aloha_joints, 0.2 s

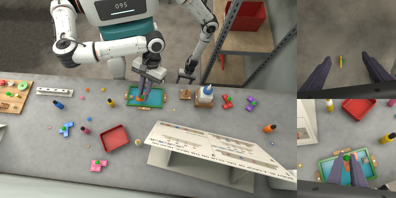R joints 97 -3 -90 86 -104 107 127, 469 16 876, 33 -30 -90, -66 -75 1, 17. L joints 14 44 -100 58 -99 -9 -3, 190 320 302, 23 -27 -93, -36 -92 18, 80. Torso joints 246. Base. Camera 806 25 1601, -40 1 -92, 18 98 -6
[0.236, 0.764, -1.742, 1.010, -1.731, -0.155, -0.060, 0.63, 1.684, -0.050, -1.571, 1.497, -1.817, 1.871, 2.213, 0.13, 0.246, 0.000, 0.000, 0.000]

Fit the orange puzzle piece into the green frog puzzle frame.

[0.053, 0.690, -1.575, 0.902, -1.502, -0.296, -0.359, 0.63, 1.684, -0.051, -1.571, 1.496, -1.817, 1.871, 2.212, 0.00, 0.246, 0.000, 0.000, 0.000]
